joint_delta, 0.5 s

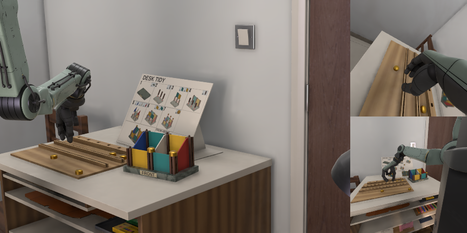R joints -68 5 95 26 -74 -47, 177 492 98, 1 0 -100, -39 92 -1, 30, tips 19 32 149, 31 81 150, 8 81 150, -13 48 80. Torso joints 811. Base. Camera 451 -1491 581, 6 98 -21, 100 -6 -4

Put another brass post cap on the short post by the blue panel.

R408524403463613581501t500501500i500499500m500500500r500500500 B500500500
